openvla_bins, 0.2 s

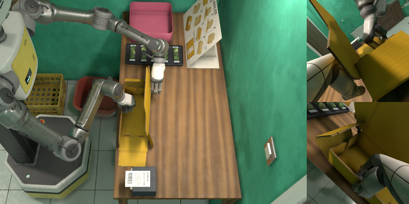R -159 29 1824, -33 49 81, 93 3 36, 0, tips 17 41 133, 23 56 134, 7 55 134, -11 51 130. L 4 -68 1857, -5 72 69, 5 -69 72, 26, tips 15 -30 134, 24 -71 135, 7 -72 136, -11 -72 131. Base. Camera 2418, 4 -52 -85

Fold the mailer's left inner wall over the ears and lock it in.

128 128 128 128 128 128 0 128 128 128 128 128 128 128 128 128 128 128 128 128 128 128 128 128 128 65 128 128 128 128 128 128 128 128 128 128 128 128 128 128 128
